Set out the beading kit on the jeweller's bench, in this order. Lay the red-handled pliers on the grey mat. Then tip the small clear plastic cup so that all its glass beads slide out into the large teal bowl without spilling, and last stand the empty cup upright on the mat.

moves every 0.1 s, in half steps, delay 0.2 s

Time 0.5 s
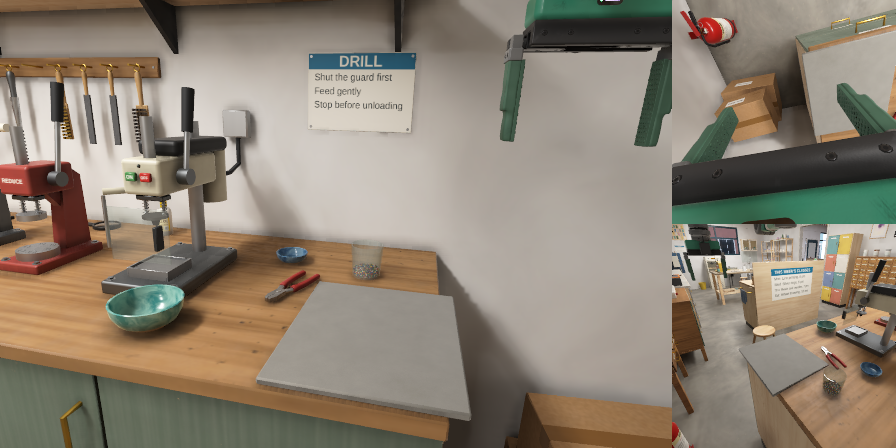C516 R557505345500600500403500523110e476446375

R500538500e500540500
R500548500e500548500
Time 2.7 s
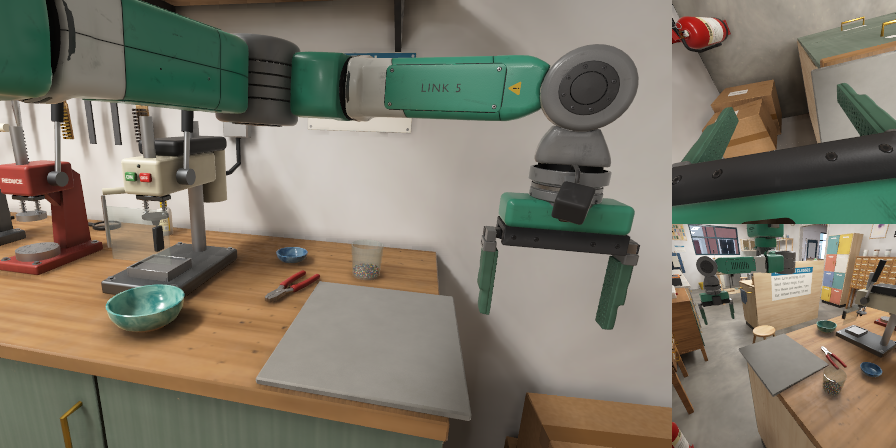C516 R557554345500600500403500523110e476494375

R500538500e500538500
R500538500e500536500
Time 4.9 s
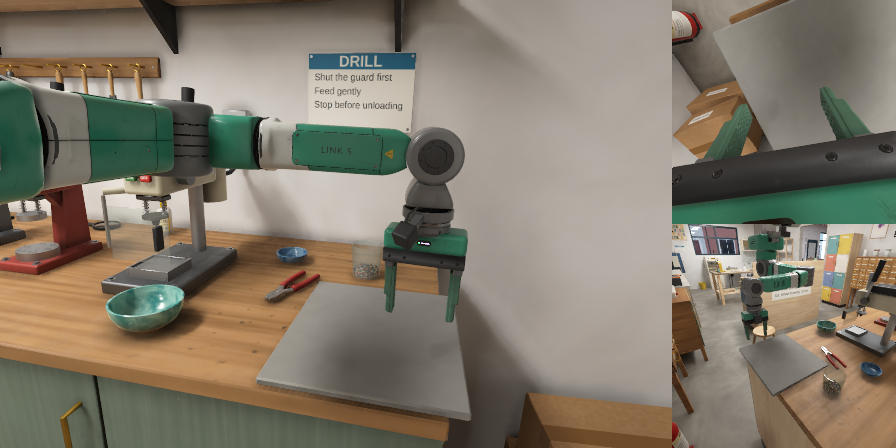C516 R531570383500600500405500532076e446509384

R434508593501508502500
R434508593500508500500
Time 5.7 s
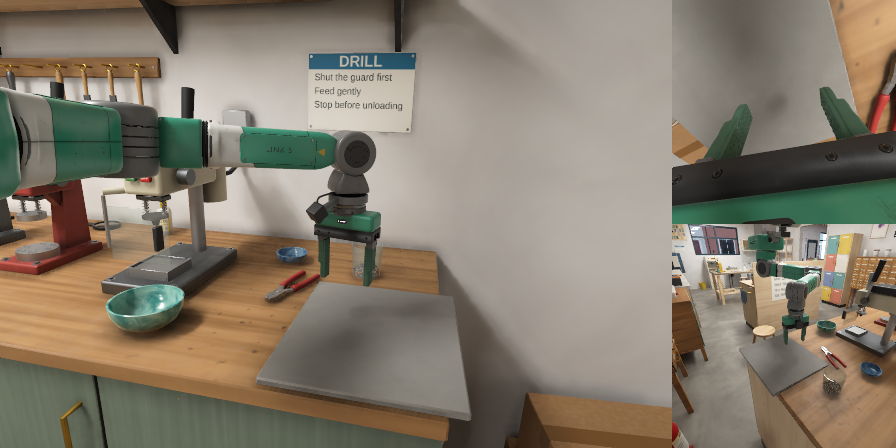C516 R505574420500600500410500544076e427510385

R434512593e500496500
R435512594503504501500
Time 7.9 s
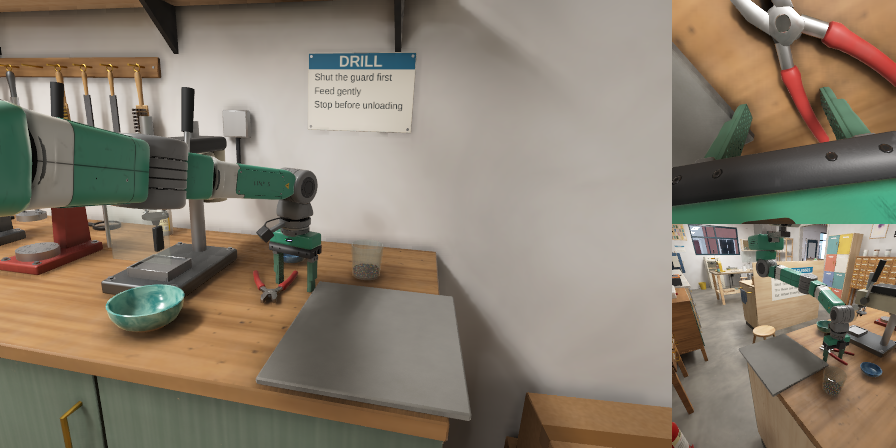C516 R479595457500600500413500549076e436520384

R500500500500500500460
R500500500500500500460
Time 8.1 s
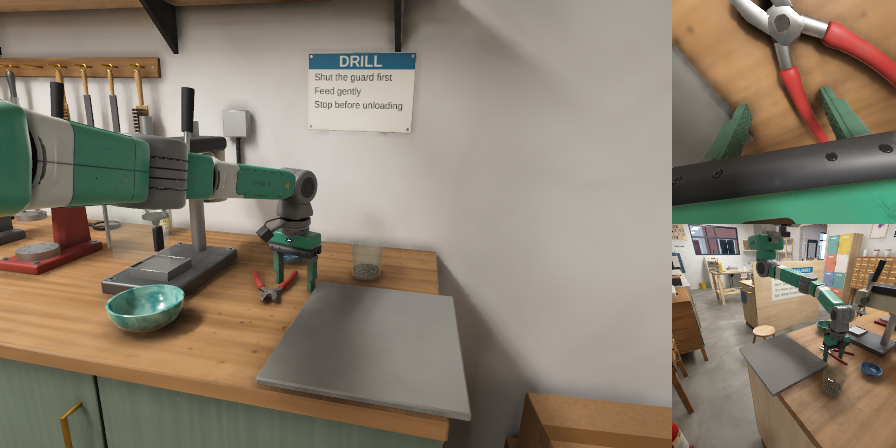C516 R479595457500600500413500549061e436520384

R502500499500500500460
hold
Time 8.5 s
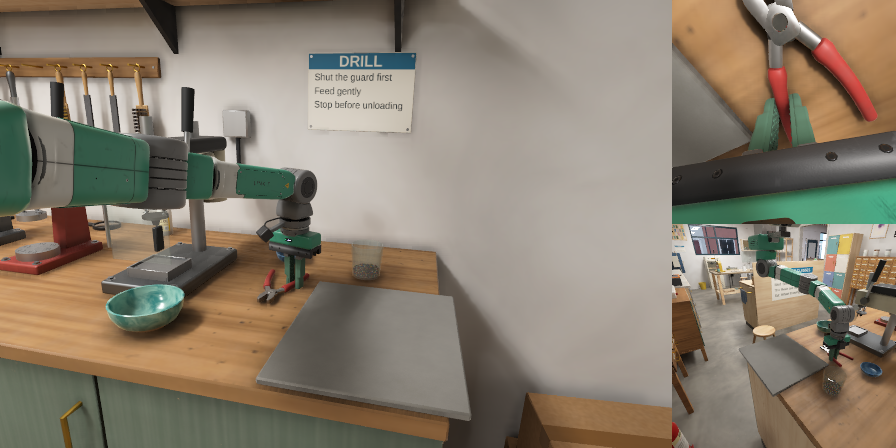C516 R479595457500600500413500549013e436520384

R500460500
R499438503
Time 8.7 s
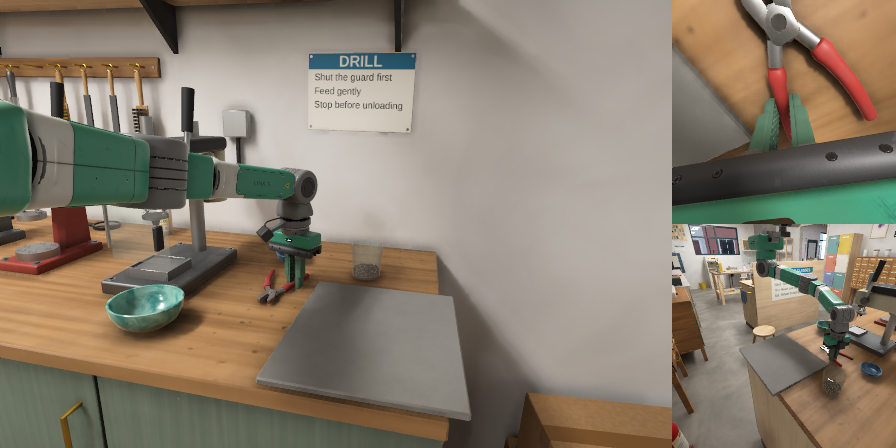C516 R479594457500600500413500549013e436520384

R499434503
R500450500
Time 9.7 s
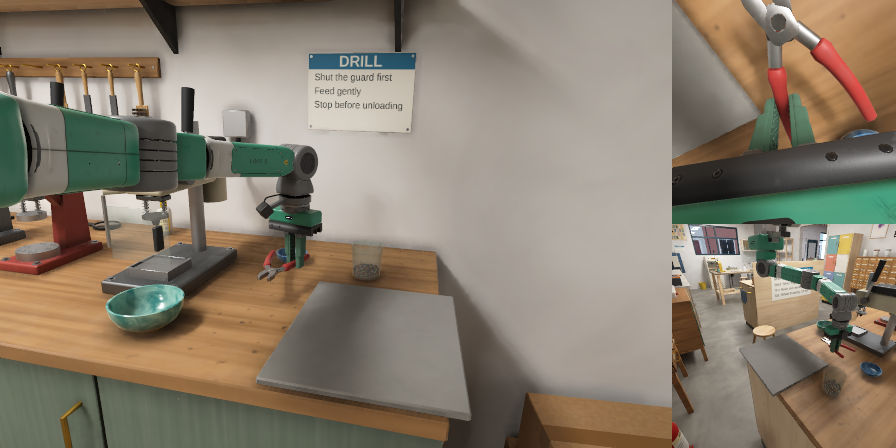C516 R481582456500600500413500549013e432514385

R586498432e507496501
R594498426e518500501
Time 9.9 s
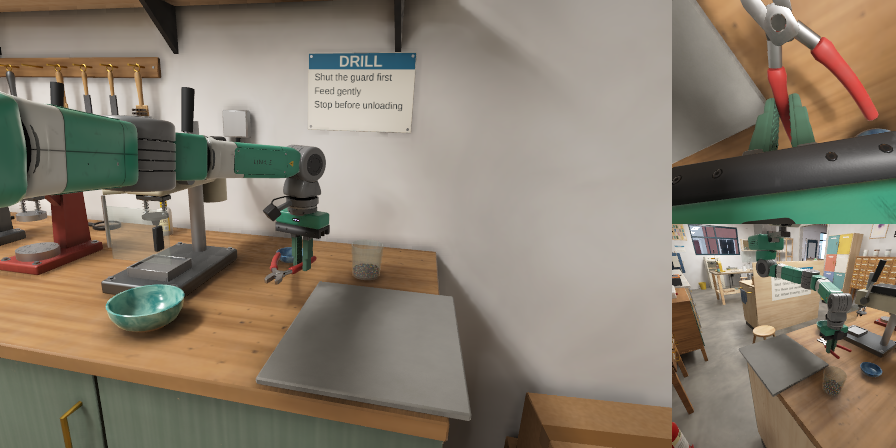C516 R487582451500600501413500549013e432514385

R596500425e529502502
R594506426e535504500
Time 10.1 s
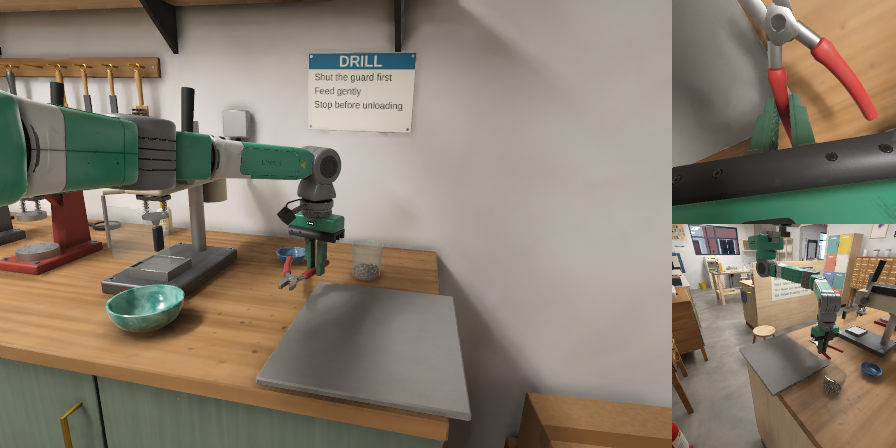C516 R496582443500600500413500549013e433514385

R588516428e539510498
R574530441e538516496
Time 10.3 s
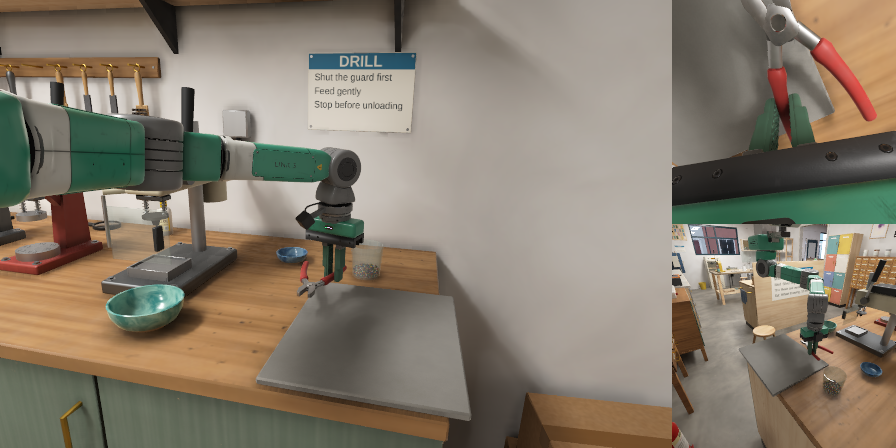C516 R505583436500600500413500549013e436514385

R551538458e531518497
R526538480
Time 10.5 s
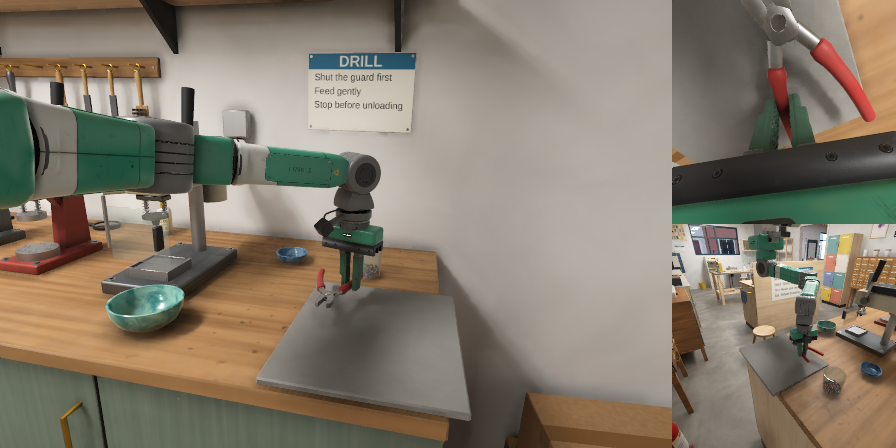C516 R513585429500600500413500549013e440515384

R509530491
R502516499
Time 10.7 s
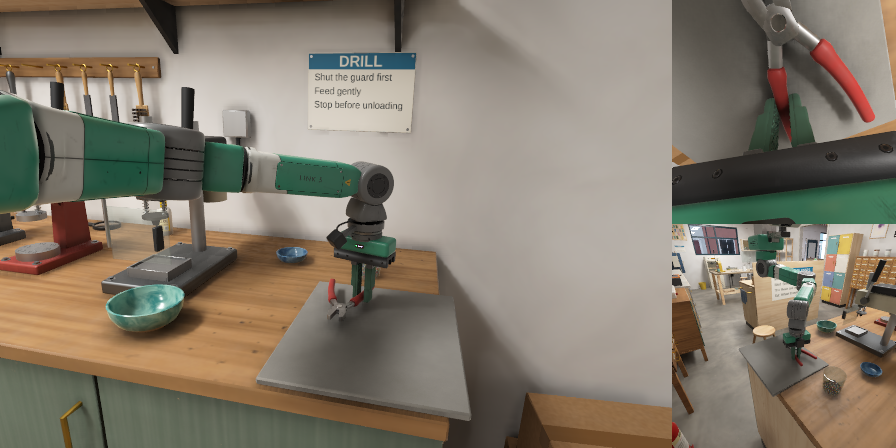C516 R516589427500600500413500549013e442517384

R500506500500500500527
hold
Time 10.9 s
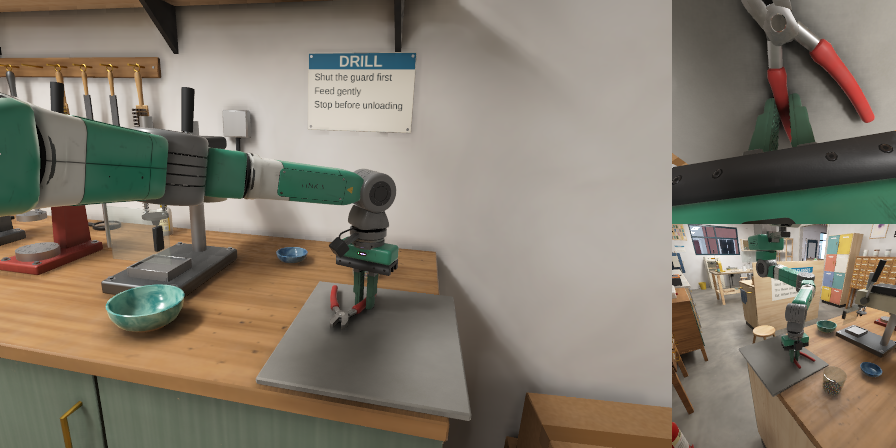C516 R517592426500600500413500549013e443519384

hold
hold
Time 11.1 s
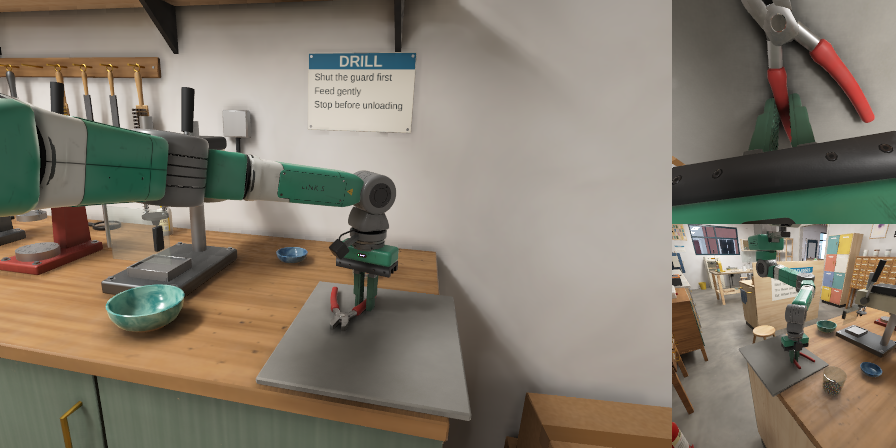C516 R517592427500600500413500549035e443519384

hold
hold
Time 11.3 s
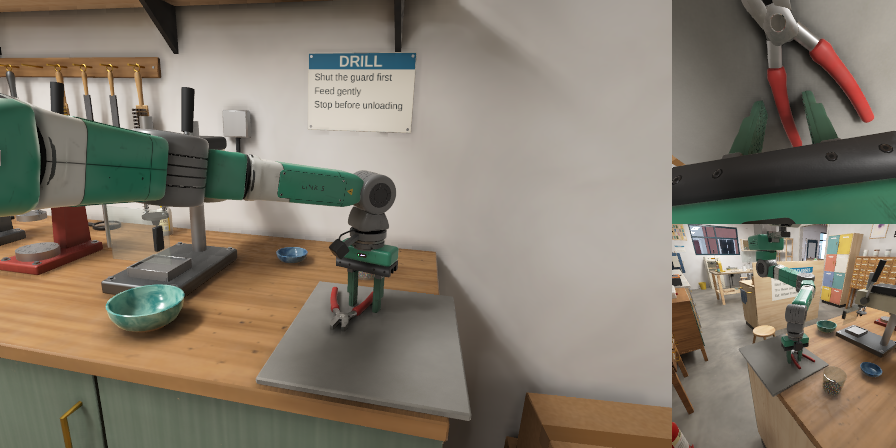C516 R517592427500600500413500549040e443519384

R501474502502500499500
R501448508507496497500
R504434520516490491500
R505440531525486487540
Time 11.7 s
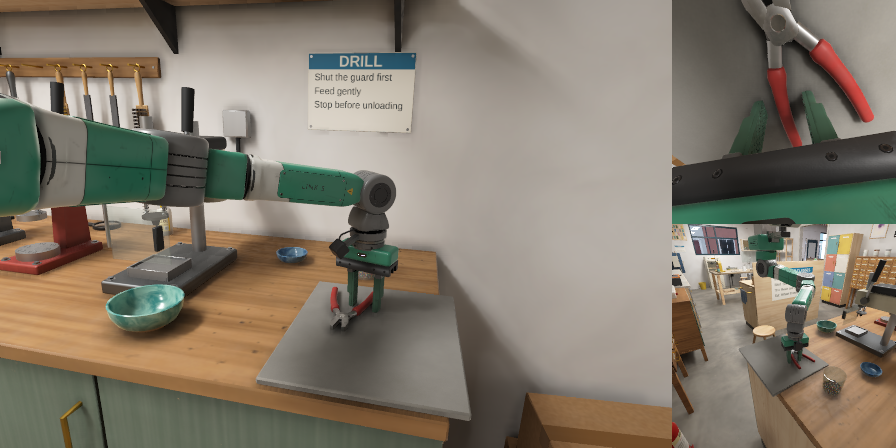C516 R517589427500600501413500549040e441517384

R505454541531484486540e467472504
R507464550533482485540e475478502
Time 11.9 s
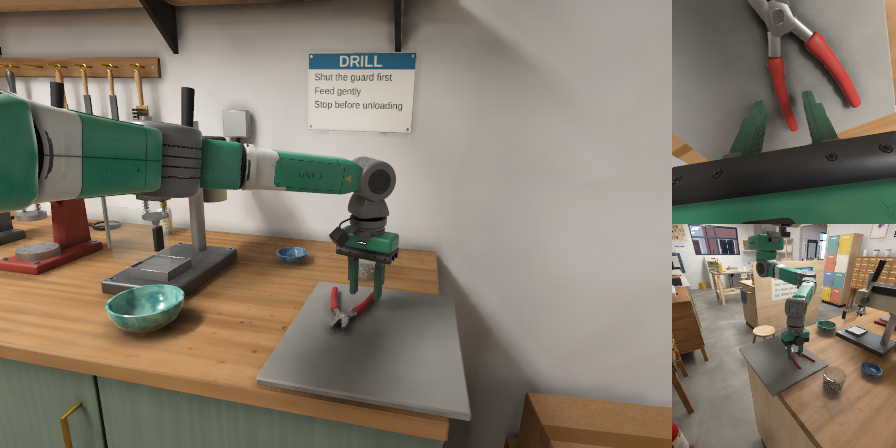C516 R517584428503600505411500546040e440515384

R509474555534482487540e483482501
R508480558534482487526
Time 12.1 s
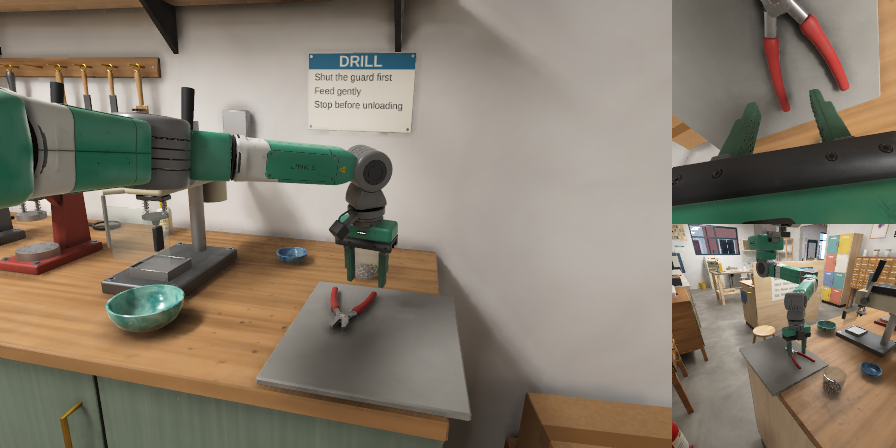C516 R518579432507599515409500542066e436513385

R507486560535480489500
R505488561535480489500
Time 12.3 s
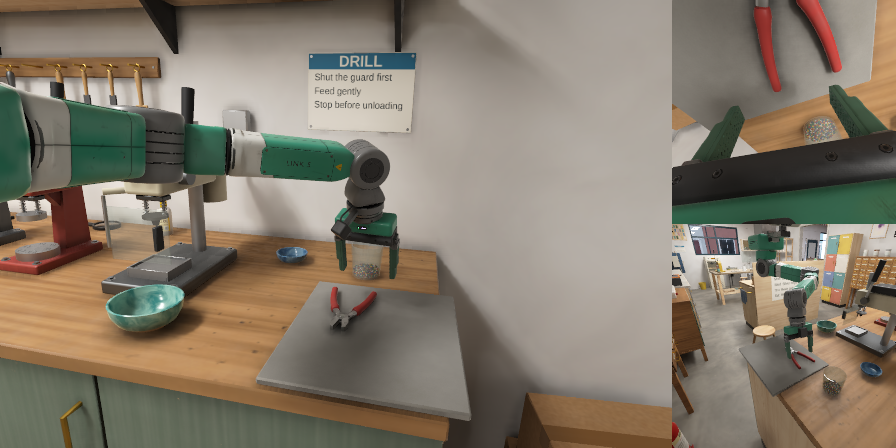C516 R519576437510596527407500536105e435511385

R506492563535482491500
R505494561534482494500e517506499
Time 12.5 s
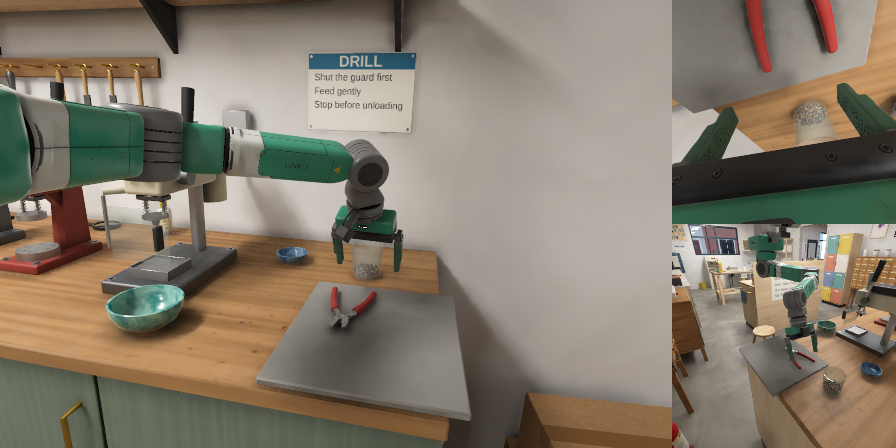C516 R519575443511592538404500529110e434510385

R506494563534482494500e519504498
R506496563534482494500e528508499
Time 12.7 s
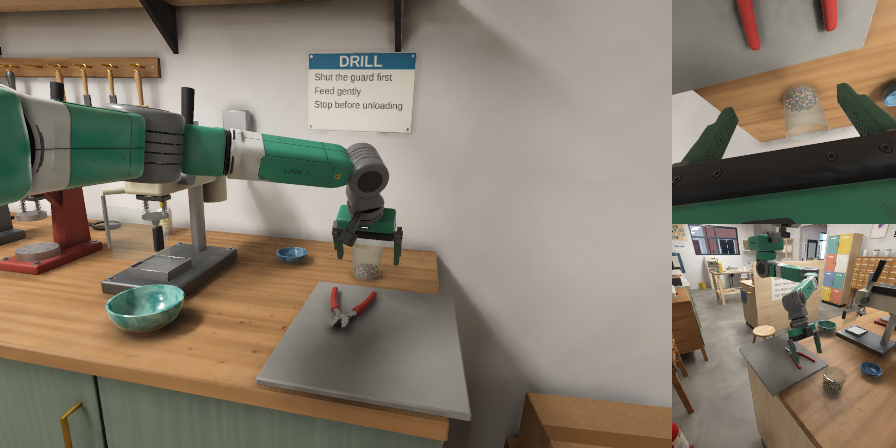C516 R520574449512586549403500523110e435511385

R505498561529486496500e530512498
R504496553519492498500e530508498
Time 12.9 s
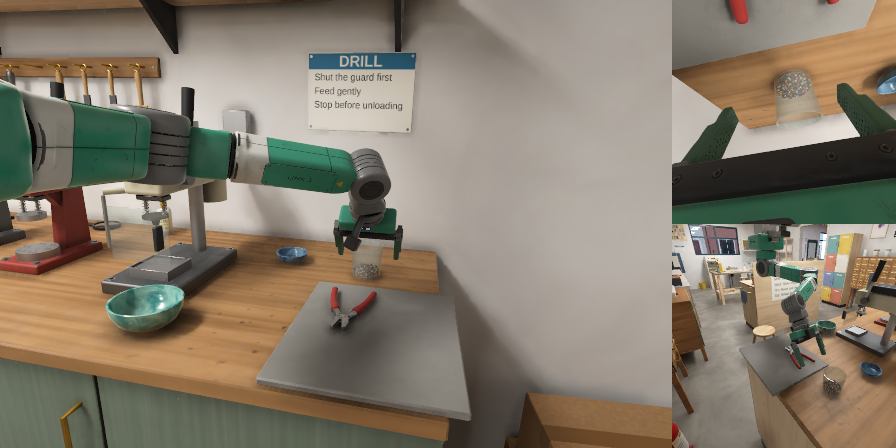C516 R521573457510578561401500516110e438512385

R502498534509496500500
R500498515
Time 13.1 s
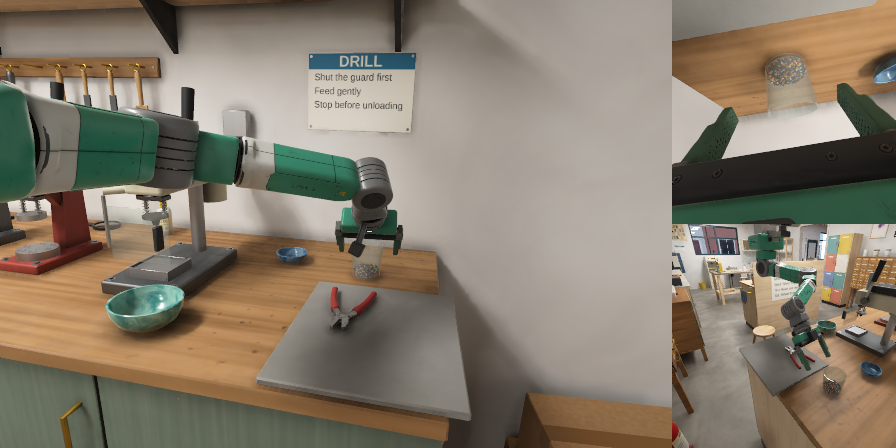C516 R521573463508572569401500511110e441513385

R501502502
hold
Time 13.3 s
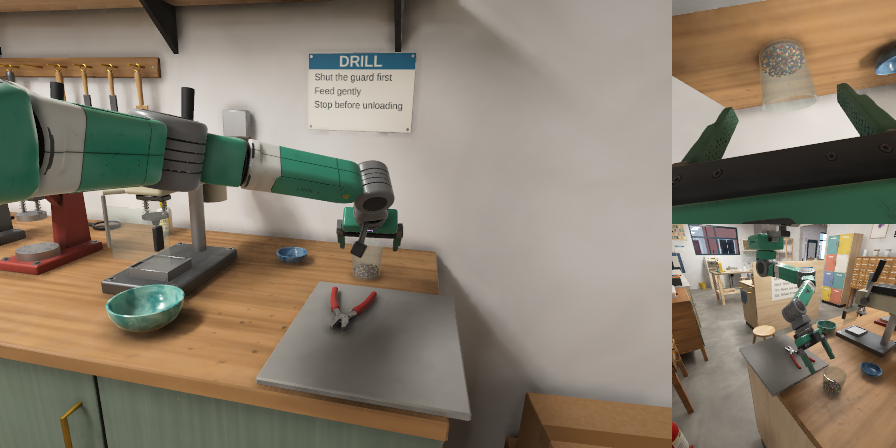C516 R521572466507571570401500510110e442513384

hold
R500516515
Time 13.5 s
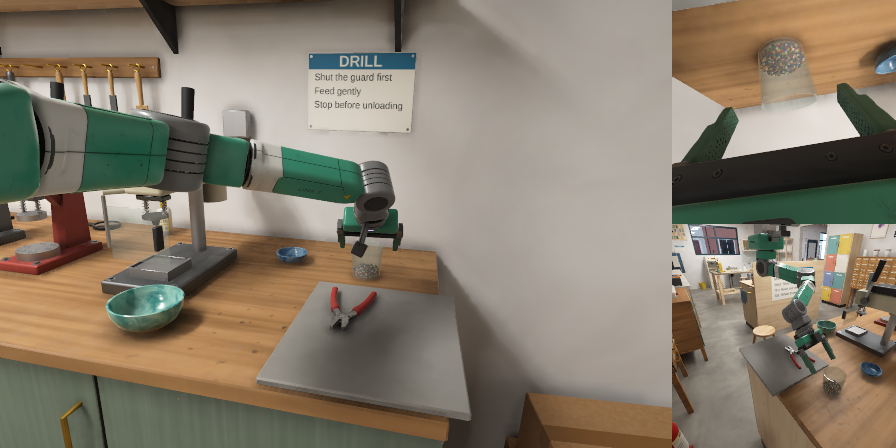C516 R522572466507571570401500510110e443513384

R502534534
R503550551
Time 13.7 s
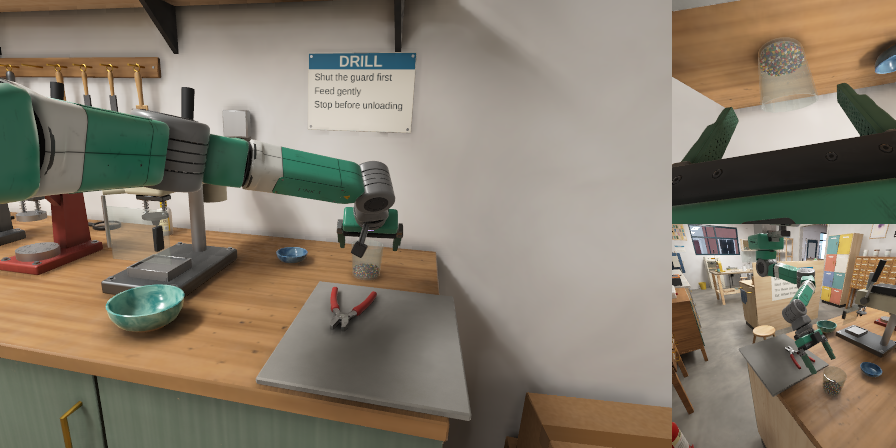C516 R521572466507571570401500510110e443513384

R505554557
R504548549
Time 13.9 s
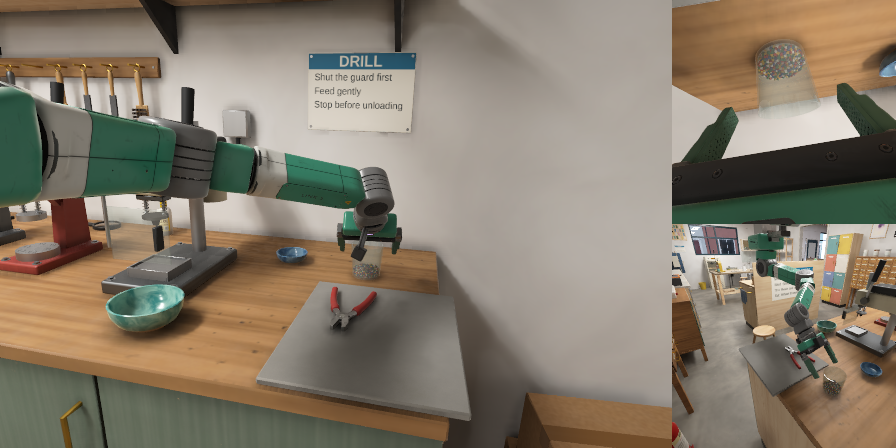C516 R522578472507571570400500510110e448517383

R504536538
R501524526
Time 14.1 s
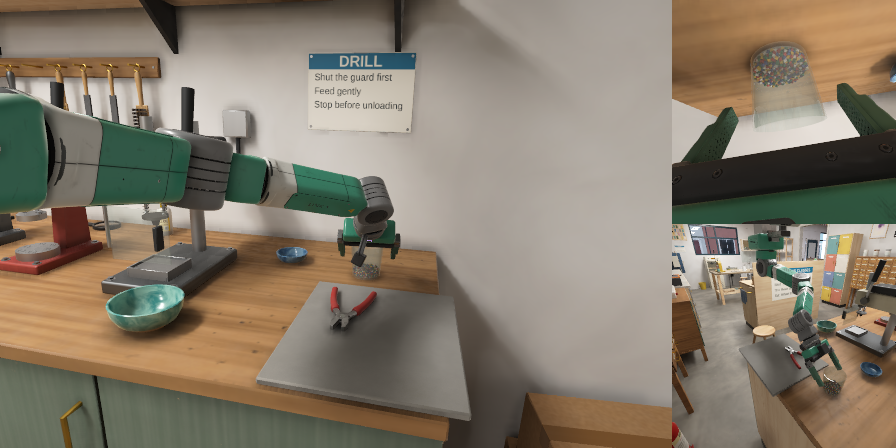C516 R522583477507571570400500510110e454521381

R501520522
R501512513
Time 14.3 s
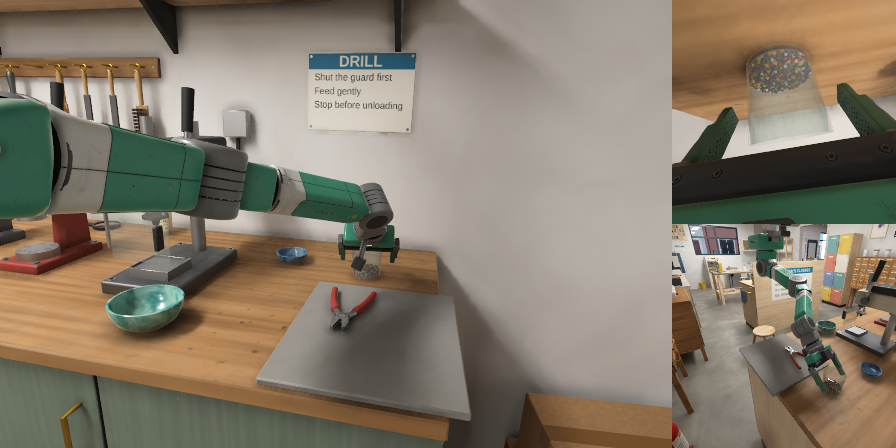C516 R522586480507571570400500510110e458522380

hold
hold
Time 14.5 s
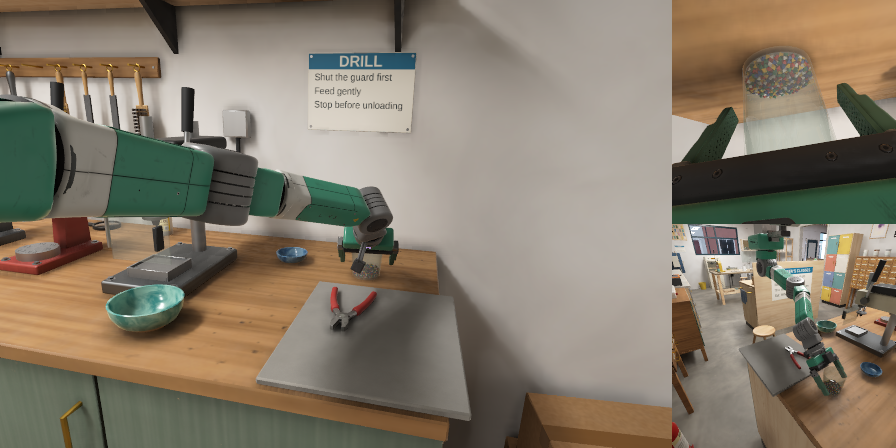C516 R523587481507571570401500510110e461523379

hold
hold
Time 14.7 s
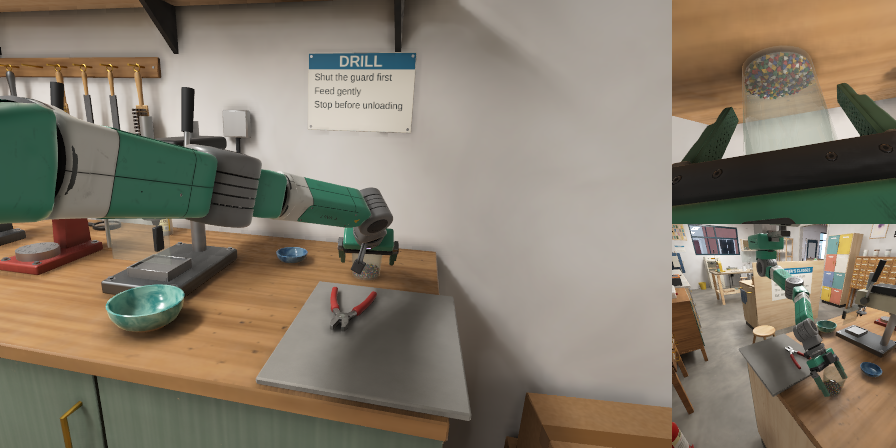C516 R523587481507571570401500510110e461524379

R500500500500500500495
hold
R500500500500500500495
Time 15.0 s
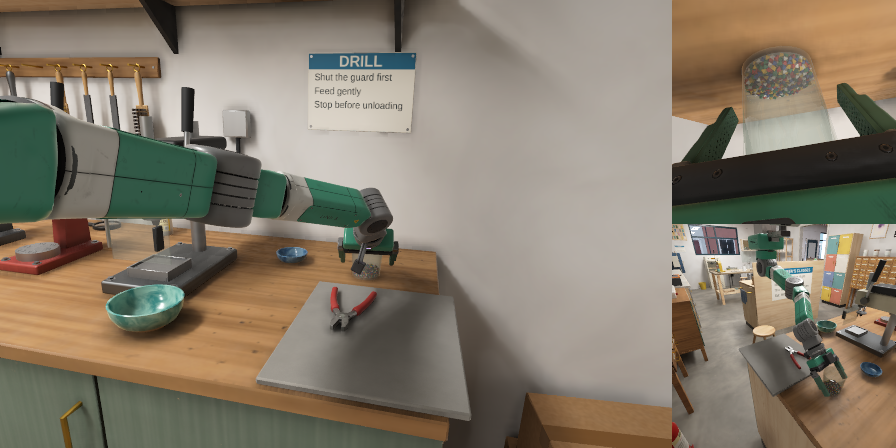C516 R523587481507571570401500510105e461524379

hold
R500500500500500500495
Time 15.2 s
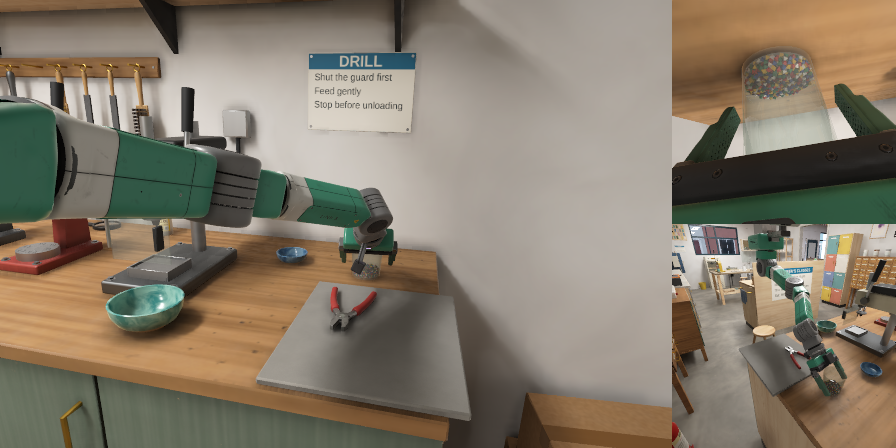C516 R523587481507571570401500510100e461524379

hold
R500500500500500500495
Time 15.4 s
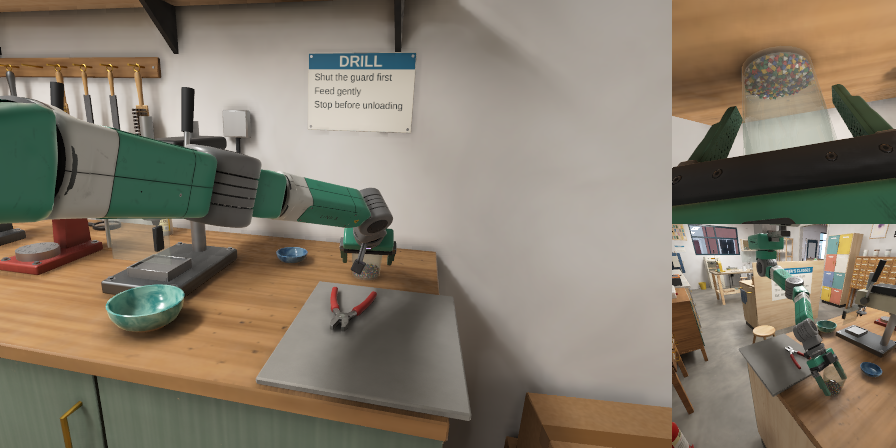C516 R523587481507571570401500510095e461524379

hold
R500500500500500500495
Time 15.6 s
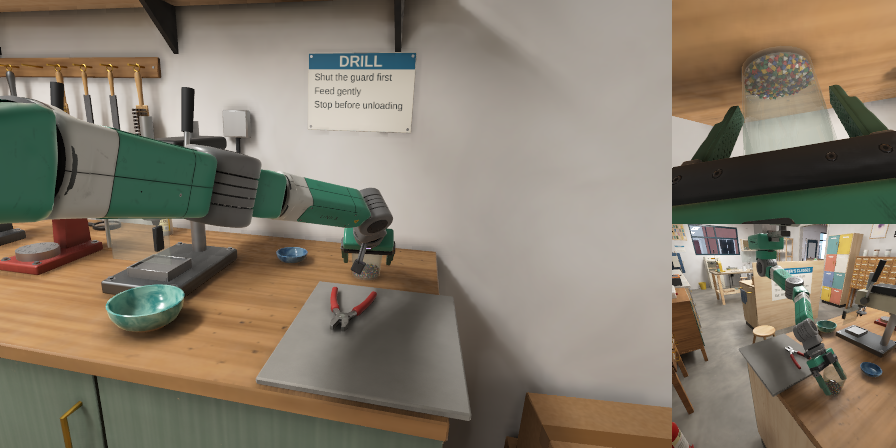C516 R523587481507571570401500510090e461524379

hold
R500500500500500500495
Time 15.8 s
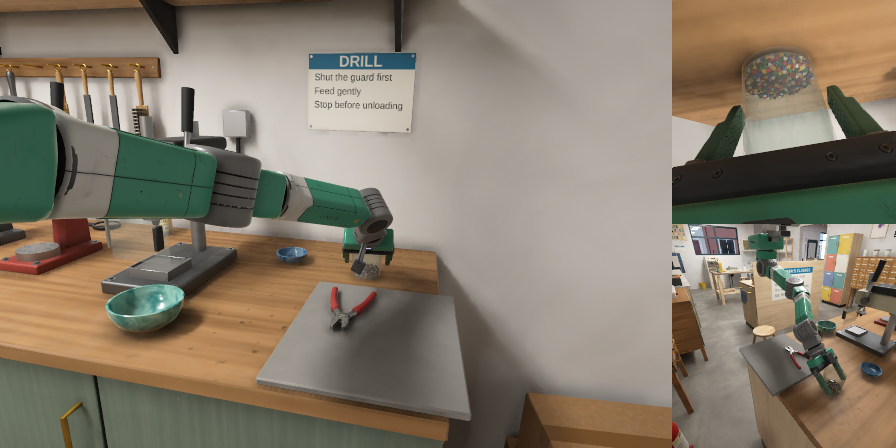C516 R523587481507571570401500510085e461524379

hold
R500500500500500500495
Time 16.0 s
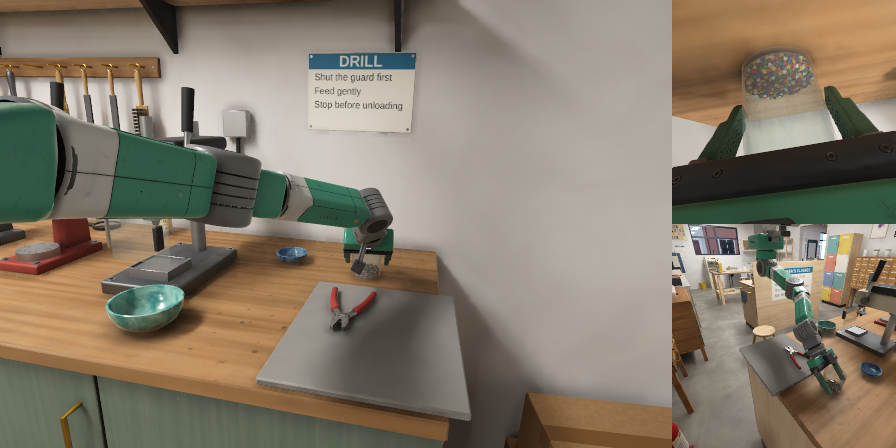C516 R523587481507571570401500510080e461524379

hold
R500500500500500500495
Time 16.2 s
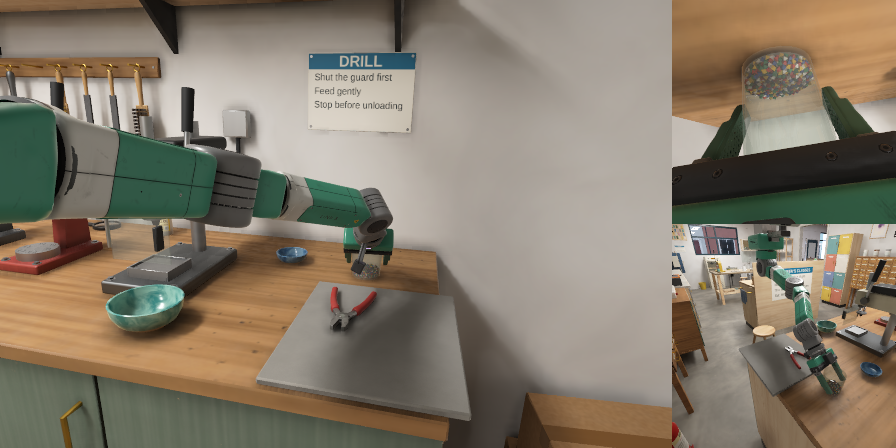C516 R523587481507571570401500510076e461524379

hold
R500490500
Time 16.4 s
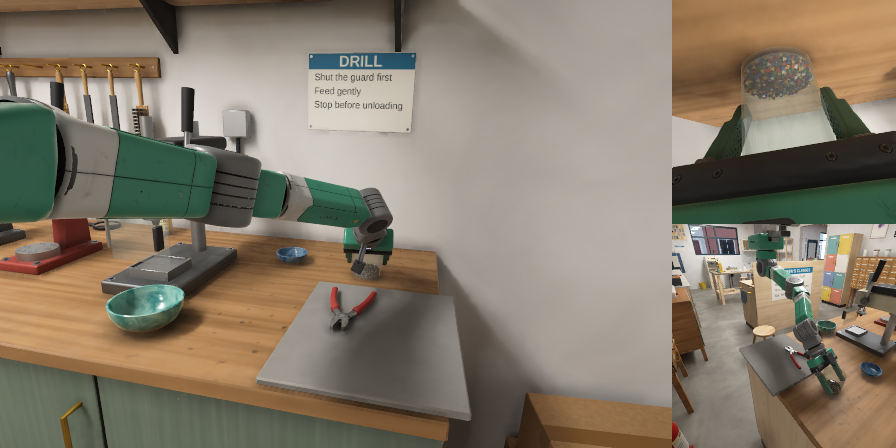C516 R523587481507571570401500510076e461524379

R500472500
R501450502
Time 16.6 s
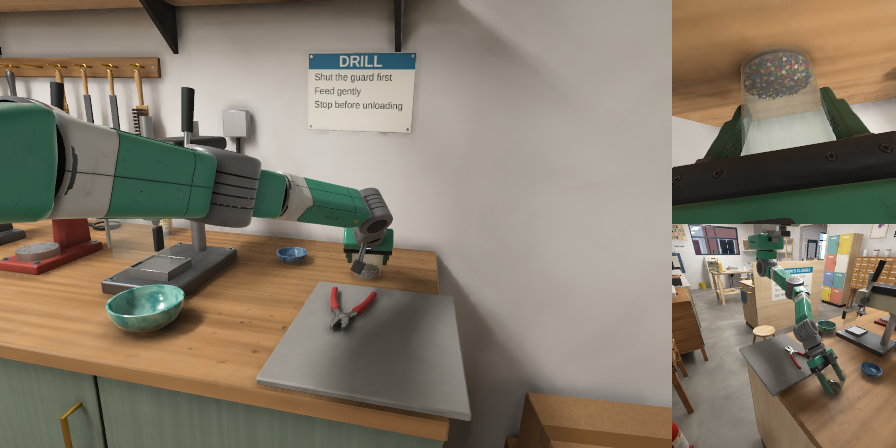C516 R523587481507571570401500510076e461523379

R501434502e475460513
R500436500
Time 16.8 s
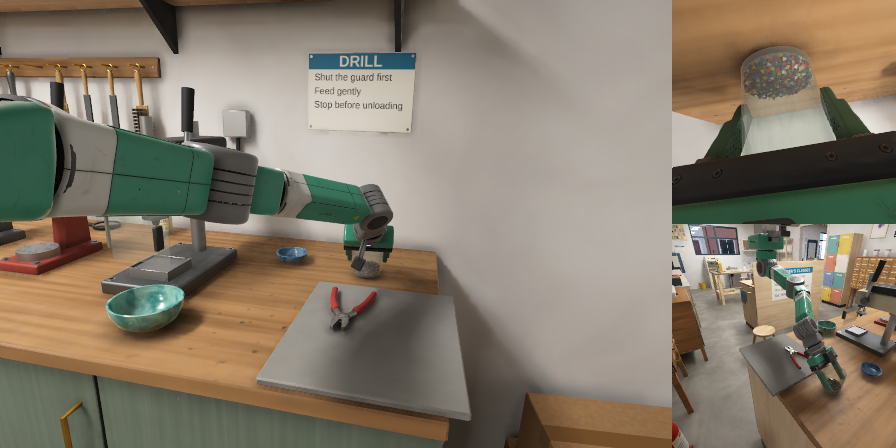C516 R523583481507571570401500510076e459521380

R500446500
R500464500
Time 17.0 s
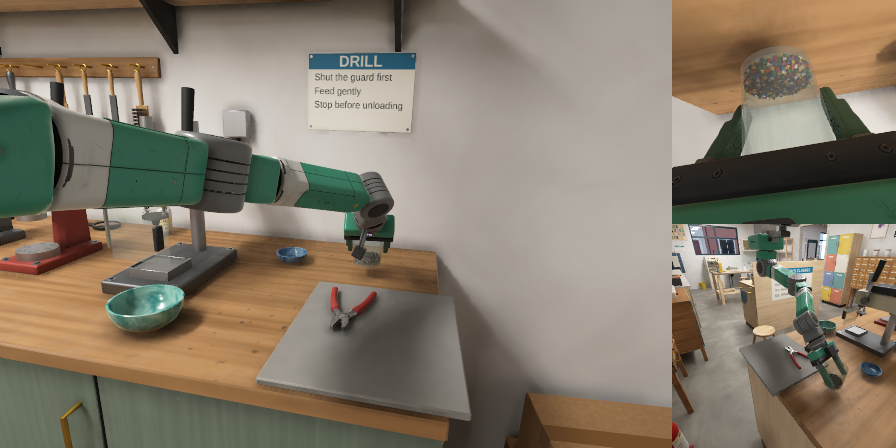C516 R523576481507571570401500510076e457517382

hold
hold
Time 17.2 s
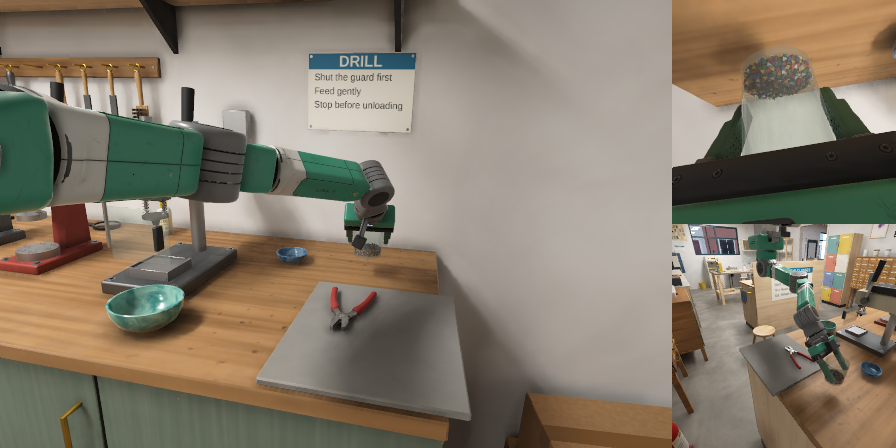C516 R523572481507571570401500510076e456515382

hold
R484492488
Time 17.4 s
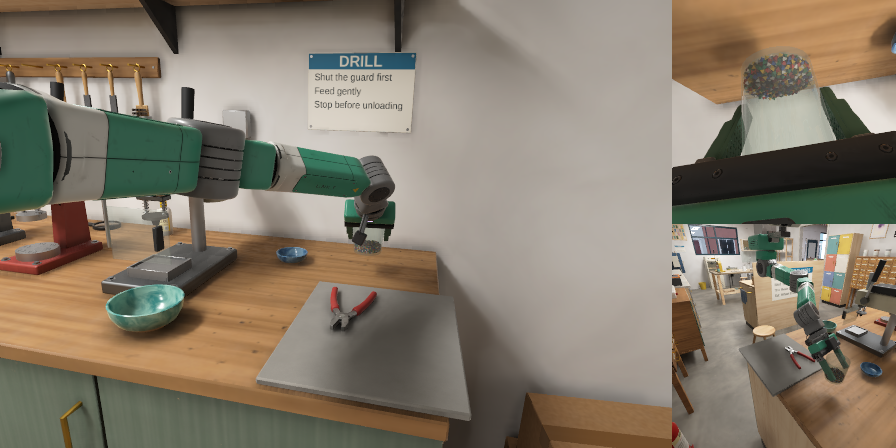C516 R523572481507571570400500510076e456515382

R463484470500496500500
R435480452497490499500e402474517
